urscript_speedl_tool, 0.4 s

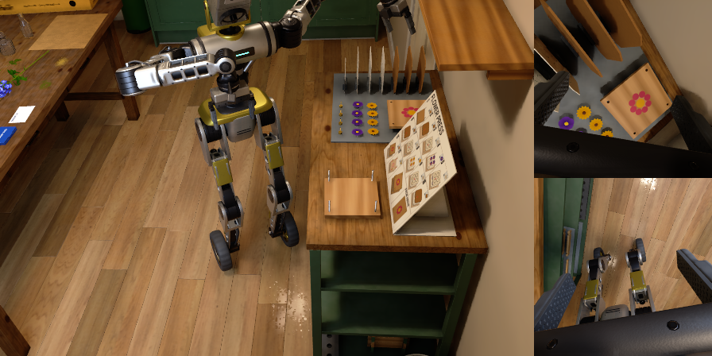R -178 953 1352, 0 100 0, -93 0 -37, 110. L 444 949 1874, 39 92 -6, 54 -28 -79, 110. Base. Camera 1253, -5 67 74, 100 8 0

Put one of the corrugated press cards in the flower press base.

speedl(in_tool([0.000, 0.000, 0.000, 0.00, 0.00, 0.00]), a=5) # right
rq_move(0) # right
speedl(in_tool([-0.003, -0.139, 0.025, 0.45, -0.23, -1.01]), a=5) # left
rq_move(0) # left
set_base([0.000, 0.000, 0.000])
